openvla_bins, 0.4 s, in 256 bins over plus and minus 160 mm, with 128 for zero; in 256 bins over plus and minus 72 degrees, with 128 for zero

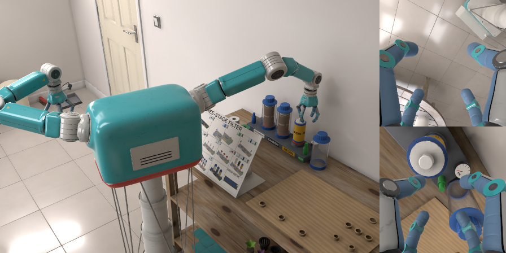R 573 -44 2034, 5 85 53, 67 36 -65, 58, tips 0 -36 123, 36 0 123, 0 36 123, -36 0 123. L -585 -50 1897, 4 85 52, 95 -19 23, 80, tips 0 46 123, 47 0 123, 0 -47 123, -46 0 123. Base. Camera 1259, -5 -85 -52

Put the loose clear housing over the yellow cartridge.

154 146 75 129 149 140 121 128 128 128 128 128 128 128 128 128 128 128 128 128 128 128 128 128 128 161 128 128 128 128 128 128 128 128 128 128 128 128 128 128 128
